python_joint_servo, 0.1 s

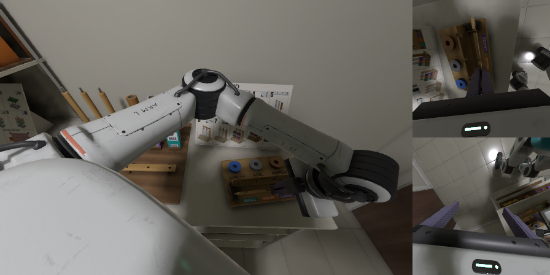R joints -1 116 21 111 -58 97 -152, 340 -390 311, 0 0 -100, 0 100 0, 128. L joints 91 -3 -99 90 -102 96 43, 424 -32 93, 24 24 -94, -72 -60 -34, 5. Torso joints 355. Base. Head 34 45. Camera 137 45 526, 59 39 -71, 56 -83 0
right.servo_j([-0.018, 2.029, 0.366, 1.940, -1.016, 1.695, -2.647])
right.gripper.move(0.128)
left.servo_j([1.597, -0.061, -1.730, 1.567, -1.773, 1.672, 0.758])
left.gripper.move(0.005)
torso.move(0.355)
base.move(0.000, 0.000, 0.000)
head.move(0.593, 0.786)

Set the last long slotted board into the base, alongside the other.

left.servo_j([1.592, -0.065, -1.739, 1.569, -1.783, 1.670, 0.766])
left.gripper.move(0.000)
